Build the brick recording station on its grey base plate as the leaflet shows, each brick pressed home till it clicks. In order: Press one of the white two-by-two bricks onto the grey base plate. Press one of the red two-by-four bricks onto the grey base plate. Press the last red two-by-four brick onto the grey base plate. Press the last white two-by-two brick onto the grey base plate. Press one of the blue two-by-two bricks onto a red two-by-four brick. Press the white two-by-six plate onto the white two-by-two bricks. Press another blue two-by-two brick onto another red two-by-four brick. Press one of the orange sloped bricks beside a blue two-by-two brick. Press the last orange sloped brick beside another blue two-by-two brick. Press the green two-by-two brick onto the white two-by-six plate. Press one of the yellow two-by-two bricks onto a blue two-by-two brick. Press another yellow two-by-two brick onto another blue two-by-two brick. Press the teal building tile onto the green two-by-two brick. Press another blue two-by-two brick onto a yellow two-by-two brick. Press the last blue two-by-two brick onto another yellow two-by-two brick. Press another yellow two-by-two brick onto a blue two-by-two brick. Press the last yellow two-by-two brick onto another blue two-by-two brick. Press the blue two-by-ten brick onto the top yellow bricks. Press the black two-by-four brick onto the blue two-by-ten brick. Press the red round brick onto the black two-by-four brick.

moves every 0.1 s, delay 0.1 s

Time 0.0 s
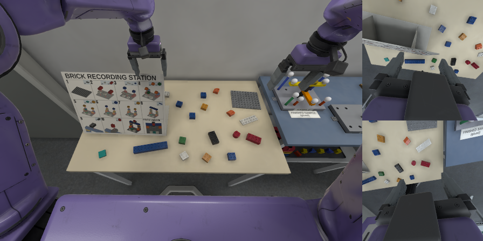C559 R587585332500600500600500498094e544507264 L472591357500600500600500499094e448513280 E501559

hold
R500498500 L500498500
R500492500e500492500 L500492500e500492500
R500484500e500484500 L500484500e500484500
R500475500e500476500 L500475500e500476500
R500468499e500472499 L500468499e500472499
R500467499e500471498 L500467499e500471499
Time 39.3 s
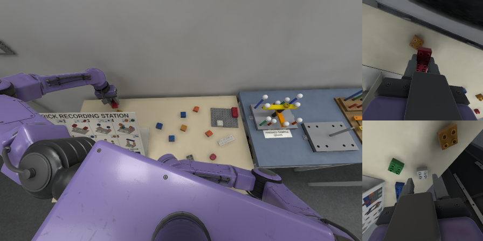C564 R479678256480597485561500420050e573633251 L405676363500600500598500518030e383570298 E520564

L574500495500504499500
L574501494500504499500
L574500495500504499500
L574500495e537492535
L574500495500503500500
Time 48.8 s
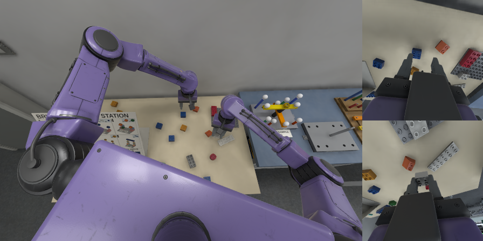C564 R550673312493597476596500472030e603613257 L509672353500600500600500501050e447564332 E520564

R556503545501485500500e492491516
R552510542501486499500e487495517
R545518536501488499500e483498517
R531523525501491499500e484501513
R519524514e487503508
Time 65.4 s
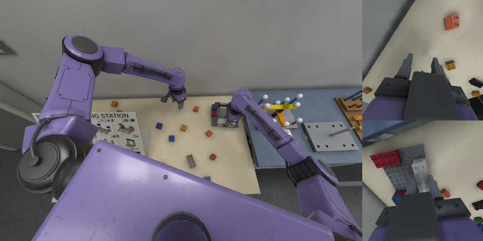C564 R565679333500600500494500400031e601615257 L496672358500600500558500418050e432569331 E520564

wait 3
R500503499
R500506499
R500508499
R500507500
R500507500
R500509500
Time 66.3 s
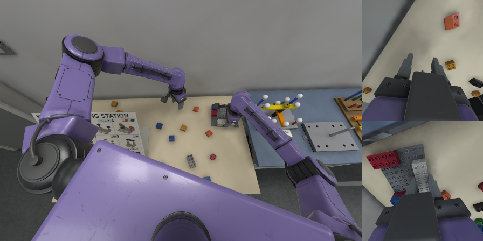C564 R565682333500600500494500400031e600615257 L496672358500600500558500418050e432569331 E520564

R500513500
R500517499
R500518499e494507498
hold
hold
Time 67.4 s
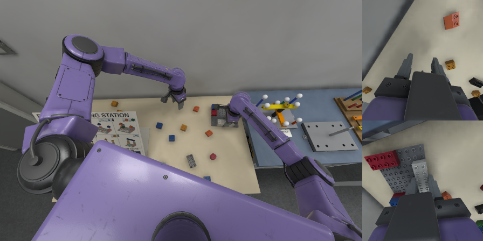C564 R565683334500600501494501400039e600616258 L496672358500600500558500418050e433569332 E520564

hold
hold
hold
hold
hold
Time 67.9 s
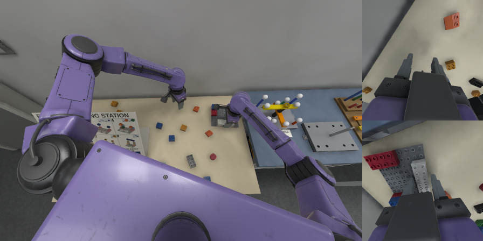C564 R565683333500600500494500400044e600616258 L496672358500600500558500418050e432569332 E520564

R500493499500499500500
R499485496500498500500
R494479485500491500500e511497491
R489478473500483500506e515499484
R482483458500473500500e518501477
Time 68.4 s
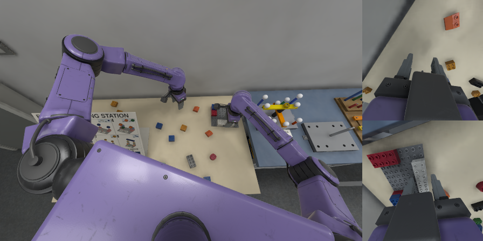C564 R565679332500600500497500400044e602615257 L496672358500600500558500418050e432569331 E520564

R478488448500467500500e519501473
R475495441499463500500e518503471
R474500439499461500500e515503472
R474503438499460500500e513504473
R474504438499460500500e511503474
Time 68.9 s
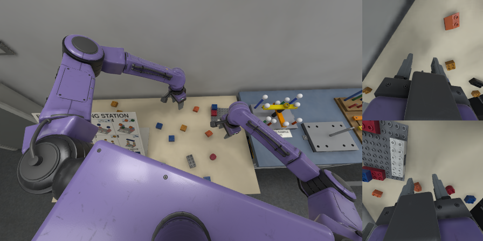C564 R556675312500600501539501408050e609616246 L496672358500600500558500418050e432569332 E520564

R473504438499460500500e509503475
R473504438499461500500e507503477
R473504438499461500500e505504478
R473504438499461500500e503504480
R473504438499461500500e501505482
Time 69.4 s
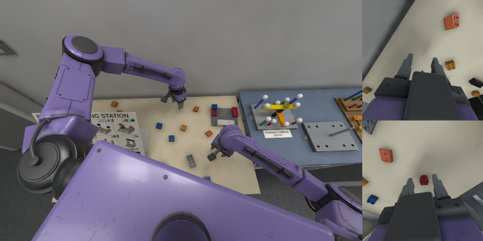C564 R546676288500600501581500442050e612617236 L496672358500600500558500418050e432569331 E520564

R474504440499462500500e500506483
R476503444499464500500e499506486
R479503450499468500500e498506488
R483502460500474500500e497505491
R487502469500481500500e497505494
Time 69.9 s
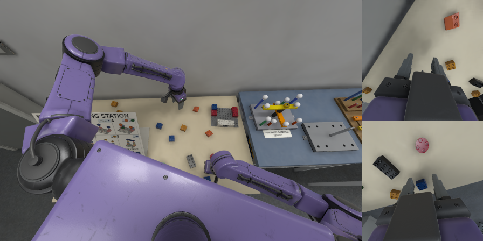C564 R536678265500600500600500490050e612619230 L496672358500600500558500418050e432569332 E520564

R492501480500488500500
hold
hold
hold
hold
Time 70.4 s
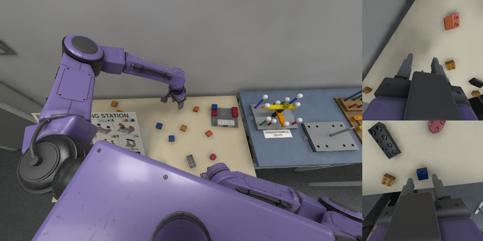C564 R532678256500600501600500508050e612620228 L496672358500600500558500418050e432569331 E520564

R500505500
R500510500
R500518500
R500522500
R500522500e497504496
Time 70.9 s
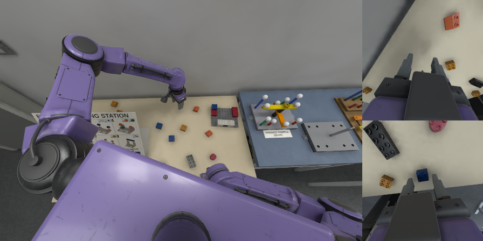C564 R533682256500600500600500508050e611620228 L496672358500600500558500418050e432569331 E520564

R500519500e497504496
hold
R500506500
hold
R500501500500500500460
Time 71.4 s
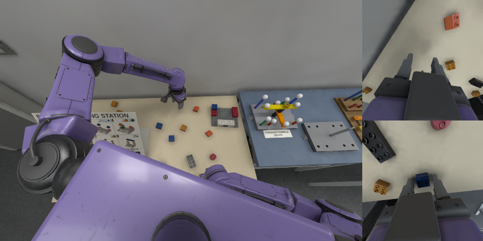C564 R532687256500600500600500508050e610621227 L496672358500600500558500418050e432569331 E520564

R500500500500500500460
R500500500500500500460
R500500500500500500490
R500500500500500500490
R500500500500500500490
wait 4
R500492501
R502485504500501500500
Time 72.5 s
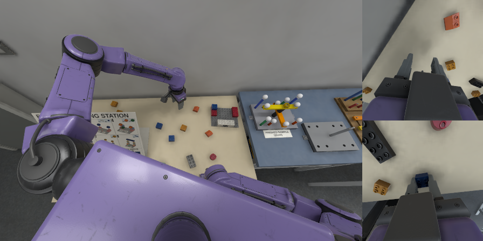C564 R532687256500600500600500508030e610621227 L496672358500600500558500418050e432569331 E520564

R507477515500507500500
R514474527500514500500e507491507
R521477543500521500500e508489510
R527482553500526500500e507488512
R531488560500530500500e506488515
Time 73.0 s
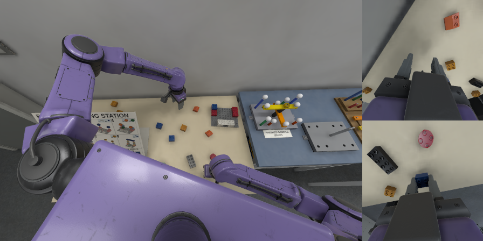C564 R537679266500600500600500492030e613619229 L496672358500600500558500418050e432569332 E520564

R532492563500531500500e504490516
R532494564500532500500e501492518
R532495564500532500500e498494520
R532495564501532500500e497495521
R532495565501532500500e495496523
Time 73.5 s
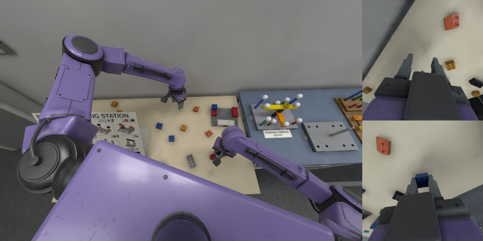C564 R550676291500600499587500451030e614615236 L496672358500600500558500418050e432569331 E520564

R532495564501532500500e492496525
R532495564501532500500e490496527
R532495564501531500500e488495529
R532496564501531500500e485495531 L500500500
R532495564501532500500e482494533
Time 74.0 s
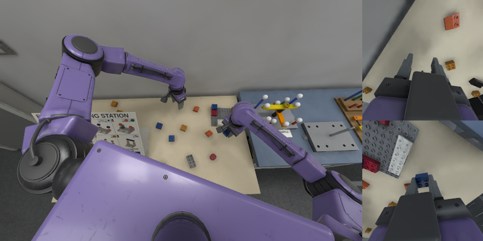C564 R563674317500600499557500418030e611613246 L496672358500600500558500418050e432569331 E520564

R532496563501532500500e479492535
R532496564501532500500e475490538
R532498563501531500500e471488540
R530501560501529499500e467486541
R527506553501527499500e464485540
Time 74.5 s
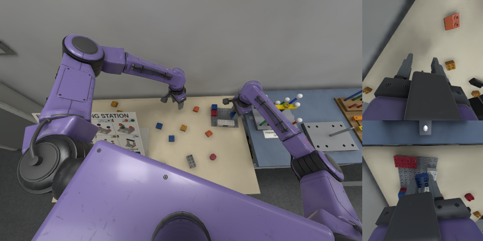C564 R576673342499600499516499401030e602610261 L496672358500600500558500418050e432569331 E520564

R520511540501520499500
R514514525501513499500
R507511513
hold
hold
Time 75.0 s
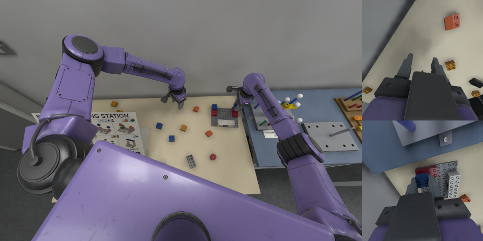C564 R582677355500600500493500400030e590605273 L496672358500600500558500418050e432569331 E520564

hold
hold
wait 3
R501504500
R501507501
R501508501
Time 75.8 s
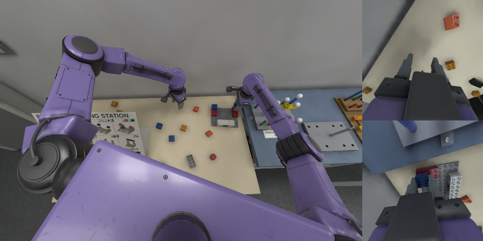C564 R583678356500600500493500400030e589605274 L496672358500600500558500418050e432569331 E520564

R500507501
R500507501
R500508500
R500510500
R500512499
